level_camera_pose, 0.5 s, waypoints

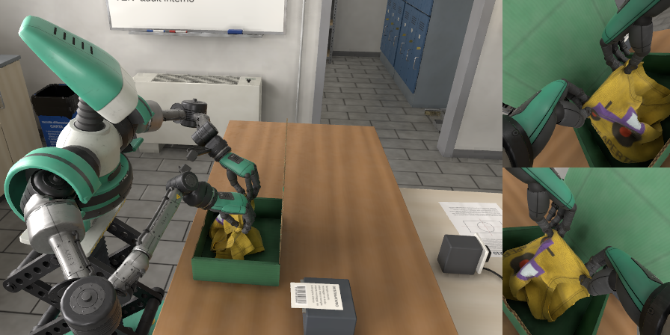R -28 679 887, 20 97 10, 93 -22 30, 0, tips 19 44 122, 21 61 126, 4 59 126, -12 52 121, -28 54 109. L -11 676 1014, 20 97 -13, -86 24 46, 0, tips 15 -48 120, 23 -59 126, 3 -57 125, -12 -50 121, -28 -52 109. Base. Camera 1597, 0 49 87, 100 -1 0
R493670472520597510593478530000t500500500i500500500m500500500r500500500l500500500 L497669504520597487414524546000t500500500i500500500m500500500r500500500l500500500 B500500500

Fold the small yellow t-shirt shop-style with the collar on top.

R500677471526596510591473530000t498512495i500485494m500493497 L504676502525596487416529546000t506471481i496526487m502511494
